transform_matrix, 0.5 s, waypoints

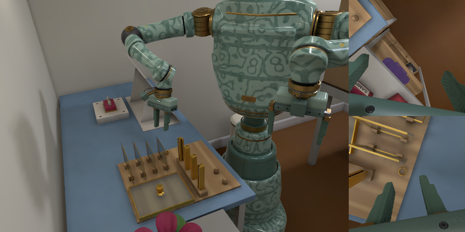R 414 -266 137, 19 -3 -98, -15 -99 0, 38. L 499 209 275, 0 0 -100, 0 100 0, 110. Base. Camera 1160 239 685, -75 -44 -49, -48 88 -6
right matrix: 0.969 -0.155 0.194 0.414 -0.151 -0.988 -0.033 -0.266 0.197 0.002 -0.980 0.137; gripper: 0.038
left matrix: -1.000 -0.001 -0.004 0.499 -0.001 1.000 0.001 0.209 0.004 0.001 -1.000 0.275; gripper: 0.110
base: 0.000 0.000 0.000

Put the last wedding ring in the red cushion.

right matrix: 0.964 -0.172 0.202 0.413 -0.168 -0.985 -0.035 -0.250 0.205 0.000 -0.979 0.059
